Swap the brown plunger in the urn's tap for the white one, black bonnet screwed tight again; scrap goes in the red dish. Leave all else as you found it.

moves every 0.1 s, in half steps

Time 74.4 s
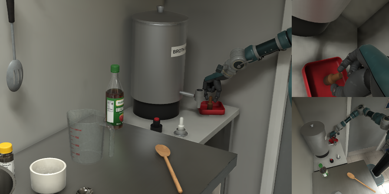C521 R575684737500600500428500570016t515525624i515568625m506544571r490541564l478540557e659594691

R500480497m500500502
R499464496m500500502r500499501l500500501
R501448494m500500502r500499501
R497428487500498500500r500499501l501500501
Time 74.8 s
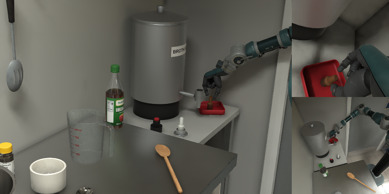C521 R575678737500600500428500570016t515525624i515568625m506544573r490540565l478540559e661593690

R489410476500496500500
R477408457500494500500
R463420435500492500500
R452442415500492500500
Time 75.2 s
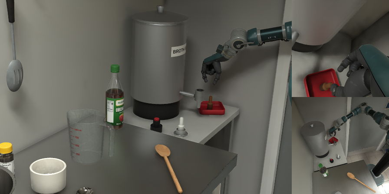C521 R571661730500600500426500567016t515525624i515568625m506544574r490540566l479540559e666591688

R444464404499492498500
R440484400499494498500
R439498398500494500500
R441512397500492500500e449502516
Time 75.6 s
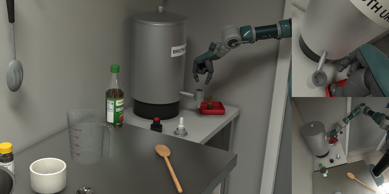C521 R560656713500600500423500564016t515525624i515568625m506544574r490540566l479540559e660592690

R442520398500492500500e441502515
R442526401500492500500
R443534400500494500500
R447542405500494500500
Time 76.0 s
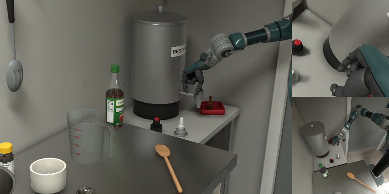C521 R547662691500600500419500559016t515525624i515568625m506544574r490540566l479540559e646593693

R449550411500494500500
R458550426500494500500
R470546448500494500500
R485534471
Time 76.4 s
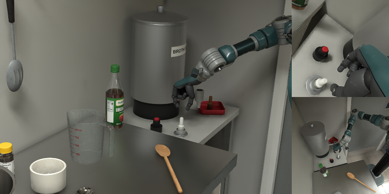C521 R538672676500600500417500556016t515525624i515568625m506544574r490540566l479540559e632598693

hold
R502502496
R500498497
hold
